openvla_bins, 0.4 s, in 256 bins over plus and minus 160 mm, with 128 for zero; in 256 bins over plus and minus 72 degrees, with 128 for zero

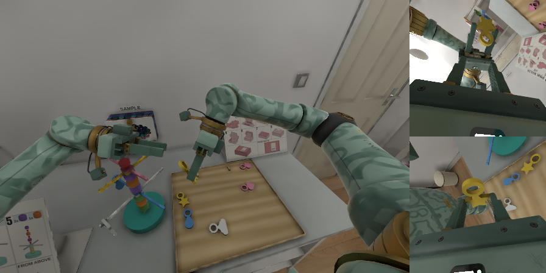R -32 98 400, -38 91 16, 7 -14 99, 46. L -115 33 374, 97 18 14, -11 -17 98, 45. Base. Head -27 34. Camera 616, 0 -82 -57

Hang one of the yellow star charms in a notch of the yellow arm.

129 104 120 131 111 131 83 128 128 128 128 128 128 105 128 128 128 128 128
